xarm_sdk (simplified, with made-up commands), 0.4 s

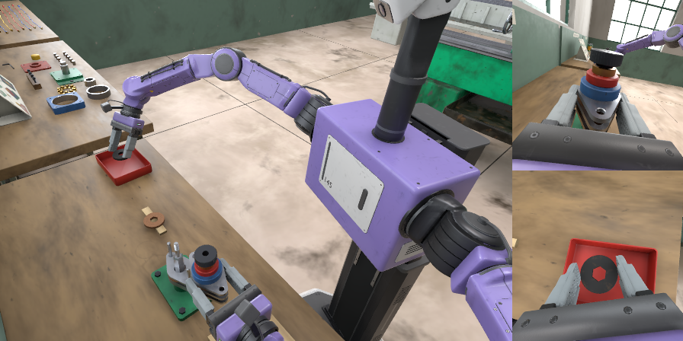R 607 -556 79, 45 34 -82, 60 -80 -1, 57. L 489 92 197, 28 -96 0, -96 -28 0, 58. Base. Camera 566 435 718, -33 -71 -62, -92 39 4
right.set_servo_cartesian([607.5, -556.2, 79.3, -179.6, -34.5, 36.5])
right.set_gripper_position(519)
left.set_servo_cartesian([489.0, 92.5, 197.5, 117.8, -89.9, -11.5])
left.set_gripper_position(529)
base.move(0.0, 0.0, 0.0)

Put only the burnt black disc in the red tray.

right.set_servo_cartesian([609.0, -570.5, 73.1, -179.9, -34.6, 34.9])
right.set_gripper_position(430)
left.set_servo_cartesian([488.0, 92.7, 199.5, 27.3, -89.9, 79.1])
left.set_gripper_position(436)
base.move(0.1, 0.0, 0.0)
